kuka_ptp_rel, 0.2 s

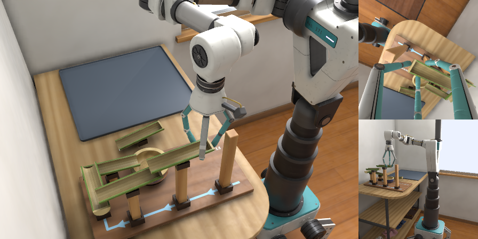R joints 99 17 -82 118 99 -97 104, 441 79 1031, 3 0 -100, 100 -4 3, 46, tips 0 -28 199, 26 14 200, -27 14 200. Torso joints 341. Base. Camera 731 590 1726, -28 -64 -71, -92 40 0

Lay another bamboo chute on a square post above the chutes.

GRIP(48.4)
SET_thumb({thumb_x 0.0, thumb_y -3.3, thumb_z 0.2})
SET_index({index_x 2.3, index_y 1.1, index_z -0.8})
SET_middle({middle_x -1.2, middle_y 0.9, middle_z -1.0})
